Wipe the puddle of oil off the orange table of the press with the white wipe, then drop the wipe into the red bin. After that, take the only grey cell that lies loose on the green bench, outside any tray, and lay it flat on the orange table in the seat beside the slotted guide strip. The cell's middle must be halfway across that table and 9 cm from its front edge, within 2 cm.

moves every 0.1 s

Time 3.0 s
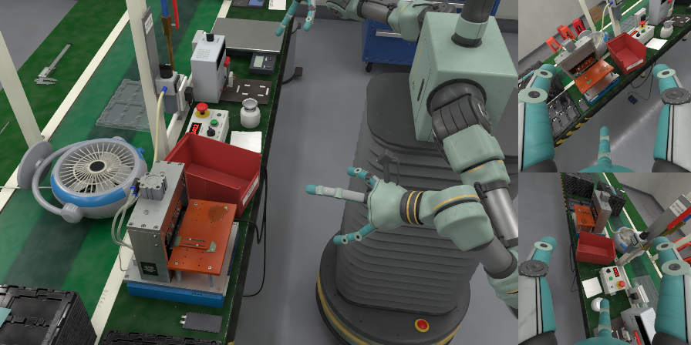C545 R517660557446548431425509565142t500418647i571541647m429541647e572686636 L538682413426545550551487585142t500582647i571459647m429459647e631705376

R501499501 L501499501
Le494504500
Le486512502
L501498500e479518504
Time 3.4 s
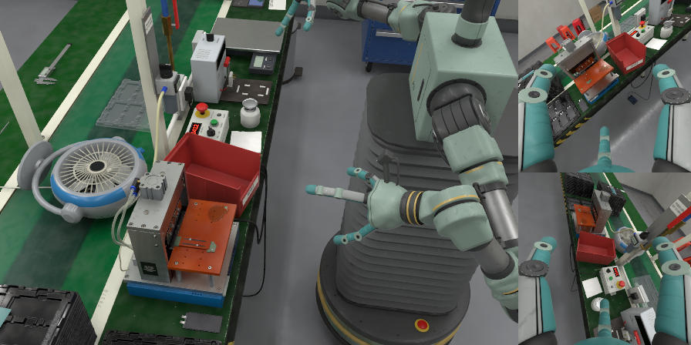C545 R517661557446548431425509565142t500418647i571541647m429541647e572686636 L538682413426545551551487585142t500582647i571459647m429459647e629707376

L501498500e475519505
Le475518505
Le474517505
Le474515505
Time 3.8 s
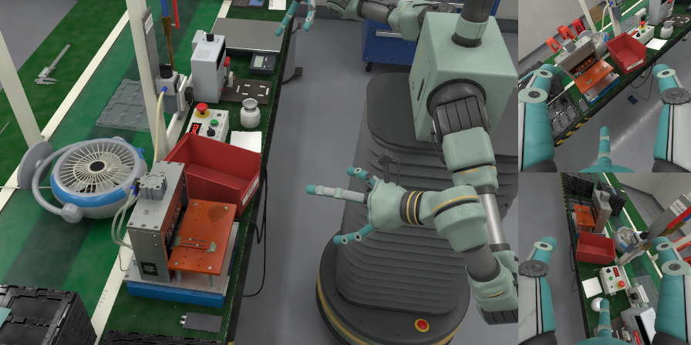C545 R517661557446548431425509565142t500418647i571541647m429541647e572686636 L538682413426545551551487585142t500582647i571459647m429459647e620713378

Le473515506
Le473514507
Le473512507
R502499501 L500498501t500496500i496502500m504502500e475510506
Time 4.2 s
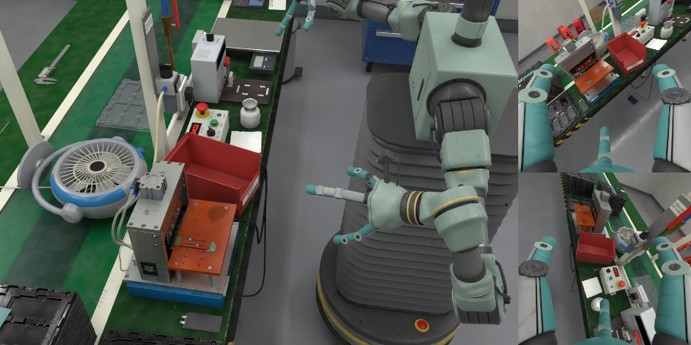C545 R517661557446548431425509565142t500418647i571541647m429541647e572685636 L538682413426545551551487585142t500582647i571459647m429459647e611719380

R504499508500502500500 L496500507499500500500t500488500i489506500m511506500e482505503
R506500516500504500500 L489501515498501500500t500488500e486499499
R508500524500506500500 L480504526497502499500t500490500i491506500m509506500e484494497
R510501529500507500500 L472505535497503498500t500493500i491506500m509506500
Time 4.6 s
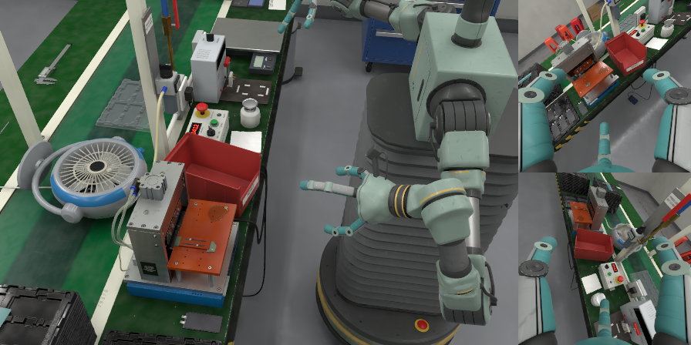C545 R518661563443549434428509569142t500418647i571541647m429541647e575686639 L533683419427546551552489585121t500569647i559466647m441466647e605719381

R510500532500507500500 L465506542496504498500t500495500i490506500m510506500
R510501533500507500500 L462507546496505498500t500495500i490505500m510505500
R510501532500508500500 L462508548495505499500t500494500i490505500m510505500
R510501531500508500500 L463509549494506498500t500493500i490506500m510506500e460474494
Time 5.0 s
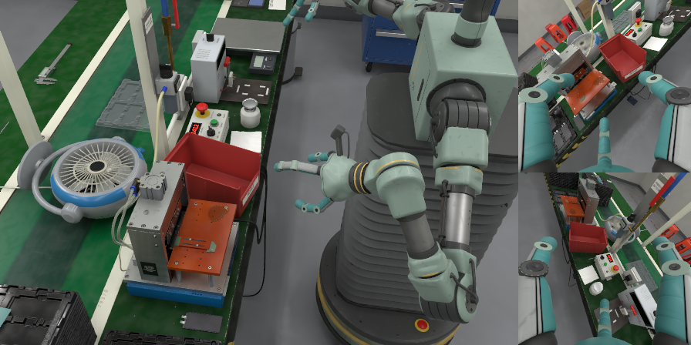C545 R521662575437549440435509575142t500418647i571541647m429541647e586686645 L520686436432551552557492582098t500562647i548472647m452472647e594713379

R510501530500508500500 L467509549494506498500t500492500i490506500m510506500
R509500529500507500500 L470509547493507498500t500492500i490506500m510506500
R509500527500506500500 L475509546493507498500t500491500i490506500m510506500e456473504
R508500526500506501500e524502508 L478509545493507498500t500491500i490506500m510506500e451480512
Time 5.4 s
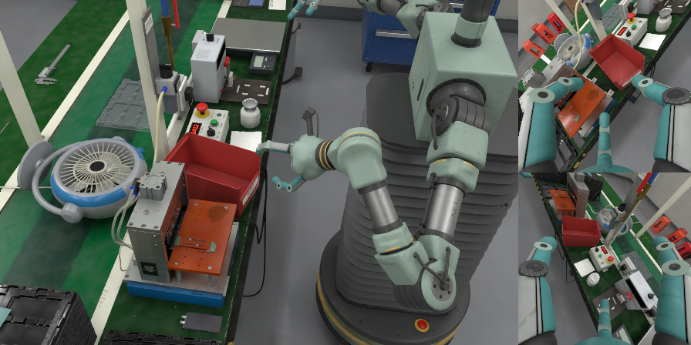C545 R524662585432548445442509581142t500418647i571541647m429541647e597686649 L509690453438559552563497578074t500551647i536479647m464479647e579702378

R508501526500506501500e524502507 L480510547492508497500t500492500i495503500m505503500e445489522
R509502528500507500500e526501507 L481512551491509496500t500489500i495503500m505503500e439493532
R509500528500507500500 L482513556489511495500t500488500e436495540
R508500525500506500500 L485515559488512495500t500498499i497501499m503501499e438494546
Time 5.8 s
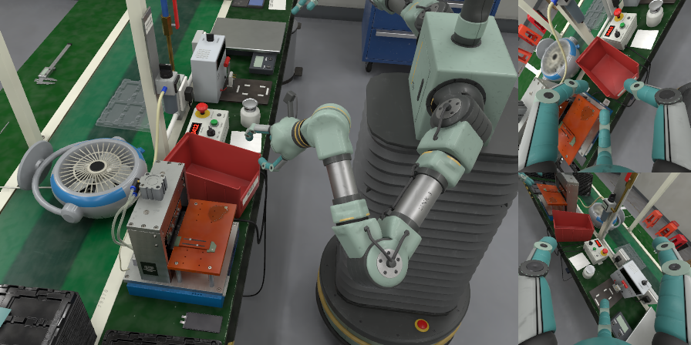C545 R527663595427548451449509585142t500418647i571541647m429541647e607686652 L502696471448568552572503570056t500539647i530483647m470483647e558698388

R506500518500505500500 L488515560487513495500t500493498i489506497m511506497e442491549
R504500510 L489516560487513495500t500496500i499500500m501500500e447489552
R503499503 L489516559487513495500t500490499i492505498m508505498e451488557
L489516559486513494500t500498501i505498501m495498501e455487560
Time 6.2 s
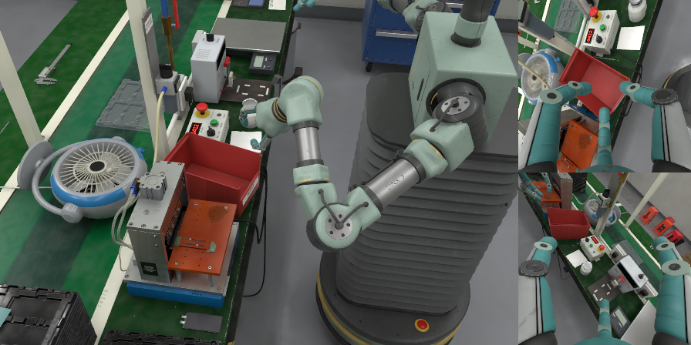C545 R528663599426548454452509587142t500418647i571541647m429541647e612685653 L498702493461579547582508556044t500532646i525486645m475486645e538694406

L490516559486513494500i504498501m496498501
L490516560486513494500
L490516559487513495500
L490518559487514495500
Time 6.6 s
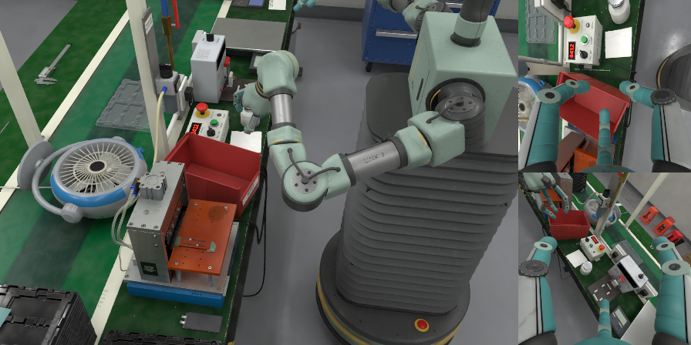C545 R528663599426548454452509587142t500418647i571541647m429541647e612685653 L495709515474589537591510540051t500534647i529483647m471483647e525688429

L491521556487513495500e481480562
L491527552487513495500
L492532546487512495500
L494538538488512495500
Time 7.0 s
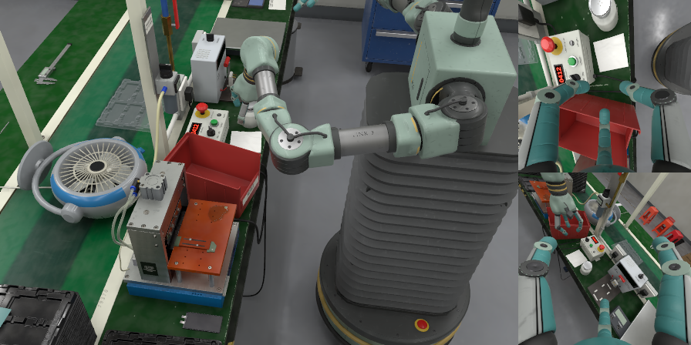C545 R528663599426548454452509587142t500418647i571541647m429541647e612685653 L492720533486596524597509523052t500534647i529483647m471483647e520682451

L495541531489511495500
L497544524490510496500
L497546520490510496500e506513544
L499548516491510496500e508515540
